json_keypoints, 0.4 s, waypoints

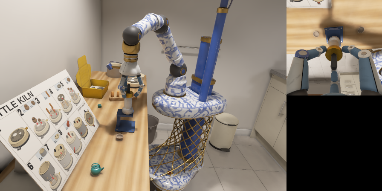R 491 272 1029, 0 1 -100, -84 -54 0, 47, tips 0 -32 146, 27 16 146, -27 16 146. Base. Camera 758 1017 1368, -38 -83 -40, -92 38 8
{"arm": {"points": [491.0, 271.1, 1148.9, 518.9, 290.1, 1029.0, 462.8, 254.3, 1028.8], "thumb": [0.0, -31.8, 146.2], "index": [26.8, 15.9, 146.2], "middle": [-26.7, 15.9, 146.3]}, "base": [0.0, 0.0, 0.000]}

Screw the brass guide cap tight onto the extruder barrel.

{"arm": {"points": [491.1, 270.5, 1149.3, 515.7, 290.7, 1029.4, 466.0, 252.5, 1029.2], "thumb": [0.0, -33.2, 146.2], "index": [26.7, 15.2, 146.4], "middle": [-21.4, 12.2, 146.3]}, "base": [0.0, 0.1, 0.000]}
